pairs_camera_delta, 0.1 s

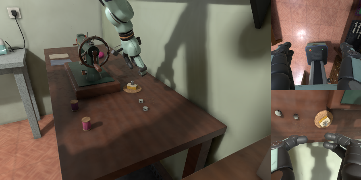R 11 -95 821, 24 67 70, -45 -56 69, 47, tips 0 -36 158, 15 34 160, -15 34 160. L -806 -56 518, -3 89 46, 81 -25 53, 152, tips 0 92 177, 15 -91 178, -15 -91 178. Camera 426, 3 -89 -46

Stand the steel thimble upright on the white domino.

R: position x=+3 y=+1 z=-14 rotation rx=-0.3 ry=+0.0 rz=+0.1 thumb thumb_x=+0 thumb_y=+0 thumb_z=+0 index index_x=+0 index_y=+0 index_z=+0 middle middle_x=+0 middle_y=+1 middle_z=+0 | L: position x=+0 y=+0 z=+0 rotation rx=+0.1 ry=+0.0 rz=+0.0
